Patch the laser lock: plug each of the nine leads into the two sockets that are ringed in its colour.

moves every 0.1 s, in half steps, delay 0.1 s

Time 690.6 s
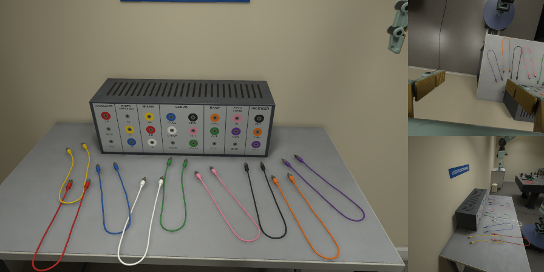C533 R629551416500600500400500503176e591415316

hold
B505500500
B517500500
B532500500
B545500500
B550500499
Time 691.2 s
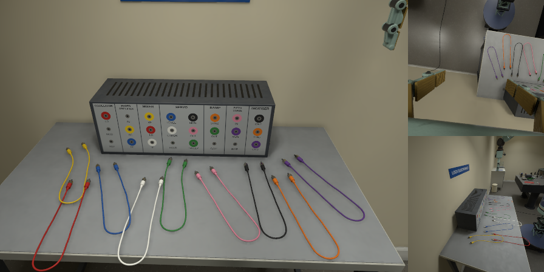C533 R629550425500600501400500503176e591415322

B548499499
B538499500
B522500500
hold
hold
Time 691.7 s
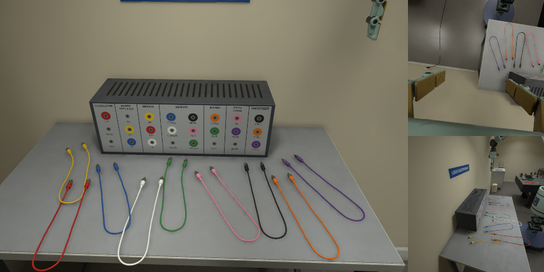C533 R630551444500600499400500503176e593416345

hold
hold
hold
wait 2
R488506498500500500460
R470512496500500500460
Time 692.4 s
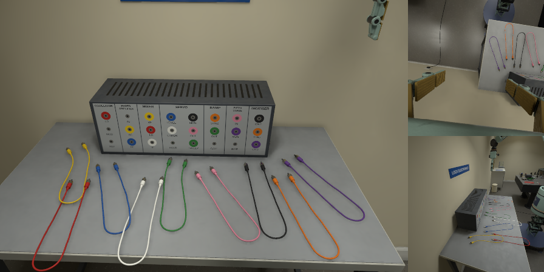C533 R630551443500600500400500503176e593415343

R444522494500500500460
R422532493
R406540490502500500460
R399540487502500500460
R397540487504500501460
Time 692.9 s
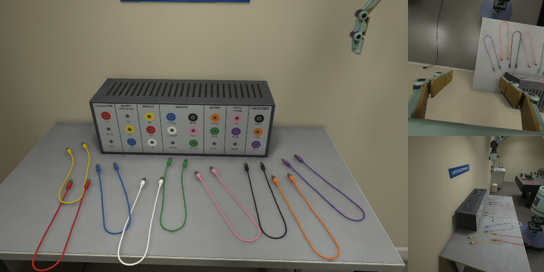C533 R614558442500600500400500504136e585414343

R397540489504500503460
R397542487502500502460
R397542487502502502460
R397542489504502503460
R399542487504500503460
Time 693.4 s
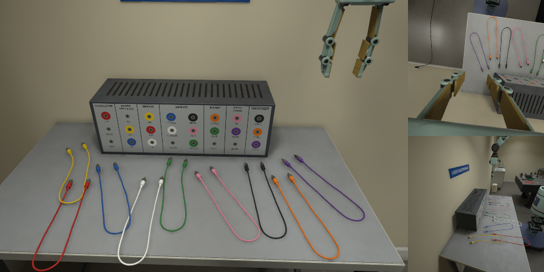C533 R587569438502600503400502504064e573412343

R397542487503500505472
R397544489
R397542489502500502500
R397542489504500503500
R395542487
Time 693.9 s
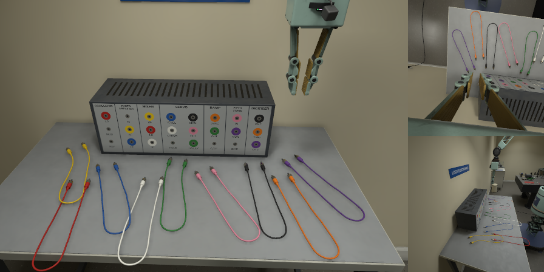C533 R560580435502600505400502505022e559413346

R399542485503500505500
R398542489
R398542489504502503500
R398542489
R395542487
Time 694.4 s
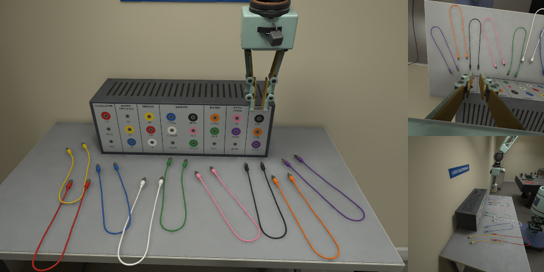C533 R532591432502600508400502506022e544417350

R397542489503500505500
R397542489
R397542489504500503500
R398544489504500503500
R400542490
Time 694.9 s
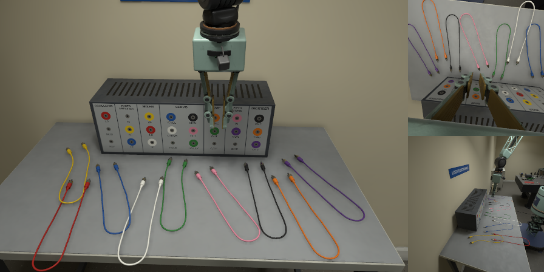C533 R502604429503599511400502507022e522425355

R407538488
R418532492501500504500
R436526493
R458516496
R474512496
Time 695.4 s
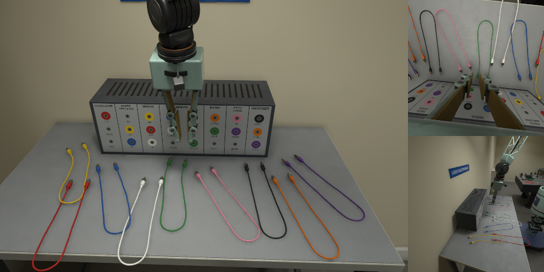C533 R482612426502599512400502507022e510431357

R490506499
hold
R500498500
hold
hold
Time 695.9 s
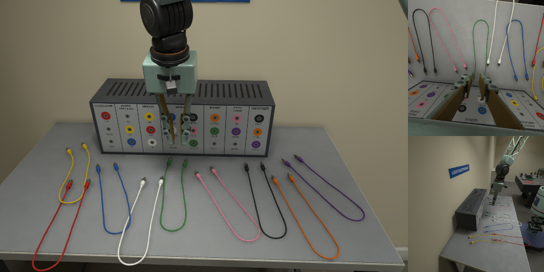C533 R479613426501599512400500507022e509432357

hold
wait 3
R501512506
R504528515
R508552529500504500500
R510572540500506500500
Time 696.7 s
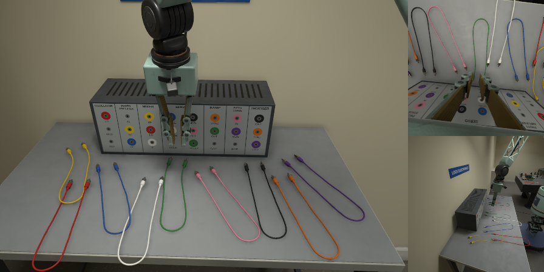C533 R479616427501599512400500507022e508434359

R511586548500506500500
R509586548502506500500
R508572544502506500500
R505556535504504501500
R502538525
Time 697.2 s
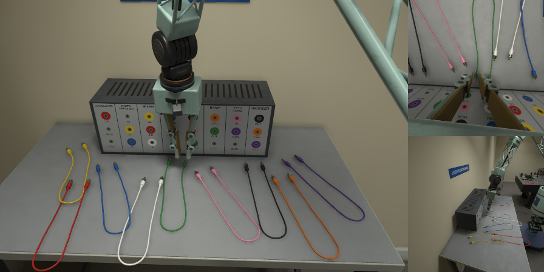C533 R482638439502599510401501513022e505453377

R500522514
R501510506
hold
hold
R498498500500500500500
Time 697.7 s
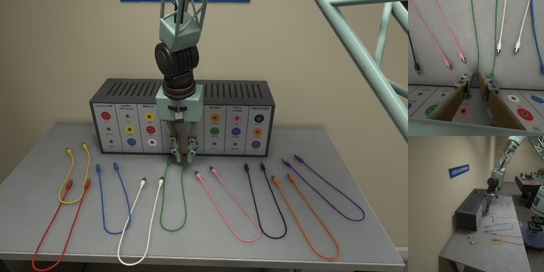C533 R482642442502599512401500514022e505456379

hold
hold
R498512498500504500500
R499524494500508500500
R499528494
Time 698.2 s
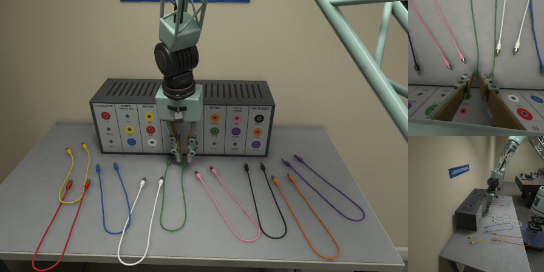C533 R482643442502599512401500515022e505456379

R499522496
R500512500
R500504500
hold
R500500500500500500478
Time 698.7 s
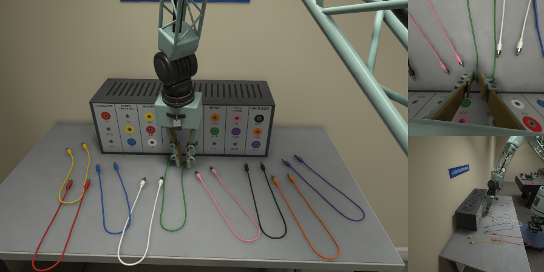C533 R482647441502599512401500517022e503459381

hold
hold
hold
hold
hold
R500490498
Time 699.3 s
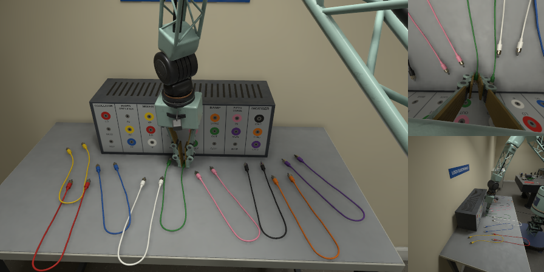C533 R482647441502599512401500517012e503459381

R505478497
R521458497500496500500
R540446500498494500500
R560438503496490501500
R572438506496488501500
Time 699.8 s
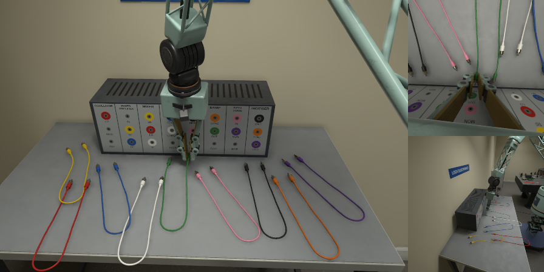C533 R487638441502599512401500514012e508453377

R571442510496488499500
R565448510496490497500
R555458510498492498500
R541468510498496498500
R525482512
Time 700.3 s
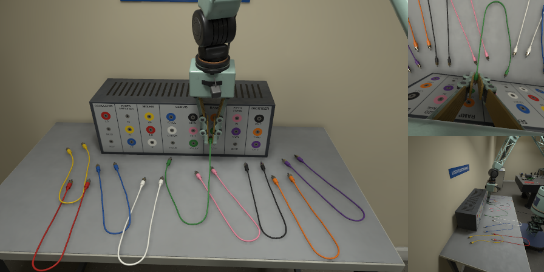C533 R504624443499599510400499504012e523441373

R508494515
hold
R499500504
hold
hold
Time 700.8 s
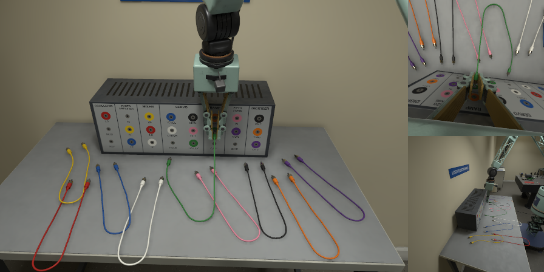C533 R506622445501600510400500504012e525441374

hold
R499500504
R501500506
R501502508
R501500510
R501500510
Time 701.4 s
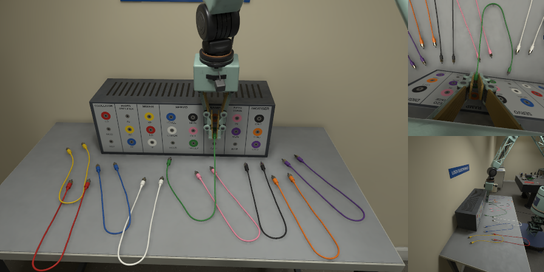C533 R506623447501600510400500504012e525442374

R501500510
hold
hold
hold
R501500510504500501500
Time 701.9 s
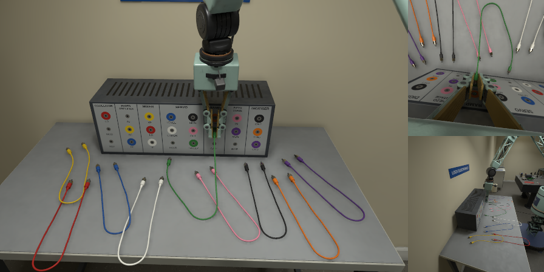C533 R506623448501600509400500504012e525442375

R502500514
R501500518504500501500
R501500518
hold
hold
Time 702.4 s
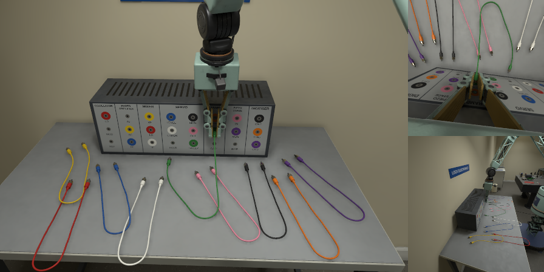C533 R506623449500600510400500504012e526443375

R499500508
R500500502500500500510
hold
hold
R500500498
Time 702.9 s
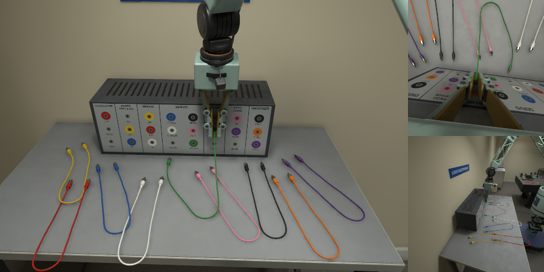C533 R506623449500600509400500504017e526442375

R500498498
R499488494
R496476489
R478474483
R456484481
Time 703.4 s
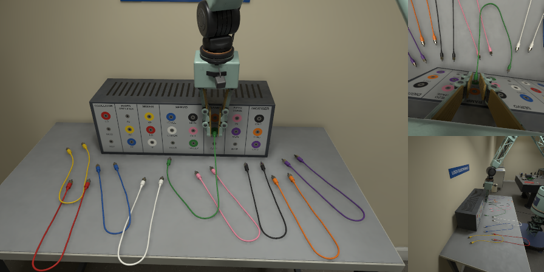C533 R506620448500599510400500504022e526440373

R426504483500502498500
R405522488502504498500
R396540491502506500500
R398548493
R408558495502504502500
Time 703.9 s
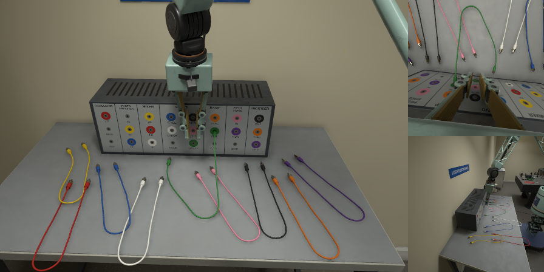C533 R486622444502599511400501507022e513443371

R422564497
R448566498502502502500
R470560500
R488546498
R496528499
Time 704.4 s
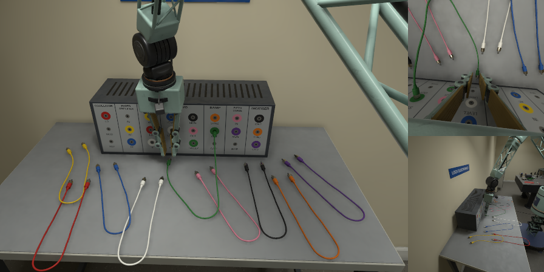C533 R469638443503599511400502509022e498457376

R500512498
R502504500502500502500
hold
hold
R500512500
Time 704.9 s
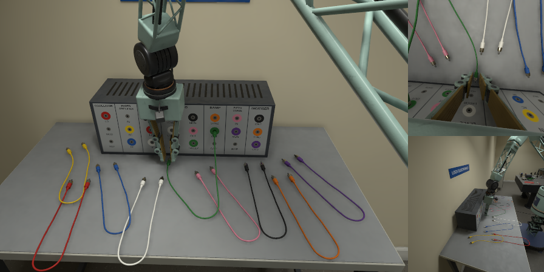C533 R468642443501599512400500509022e497459377

R500524500500498500500
R500528502
R500520502
R500510500
hold
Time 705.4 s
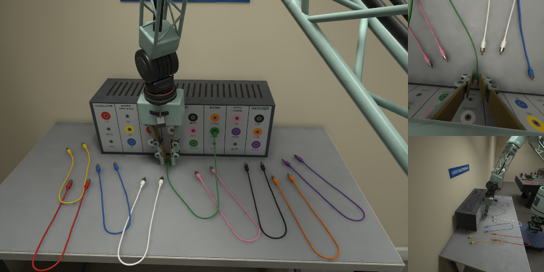C533 R468647444501599512400500508022e496462379

hold
R500500500500500500478
hold
hold
hold
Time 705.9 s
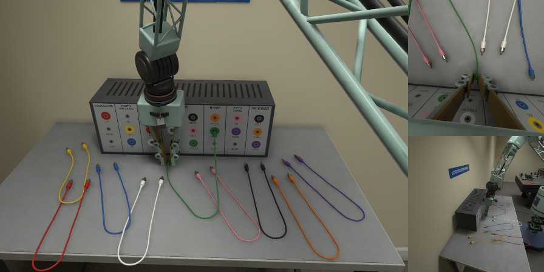C533 R468647444501599512400500508015e496462379

hold
hold
R500490498
R505476497
R521458495500498500500
R541450496498496500500
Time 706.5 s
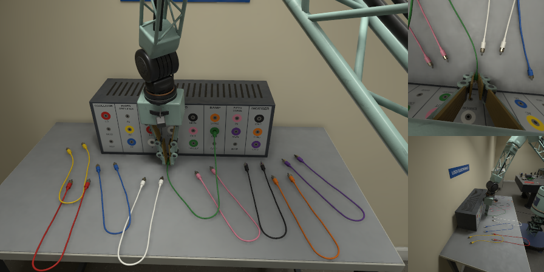C533 R469645443501599512400500508012e497460378

R563456499498496500500
R576472503496496499500
R572486508496496499500
R557490510
R532494515498498498500
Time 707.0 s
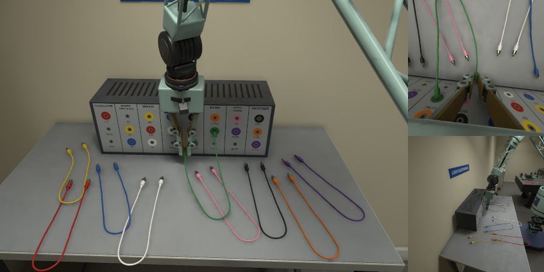C533 R484636443500599511400499504012e509451377

R512496516
R503500510500500498500
hold
hold
hold
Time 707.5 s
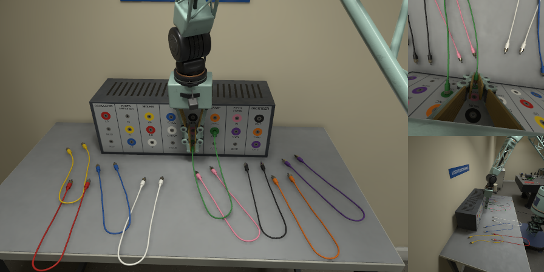C533 R489635446500599510400500504012e512451378

hold
hold
R499500504
R501500508
R500500512
R500500514
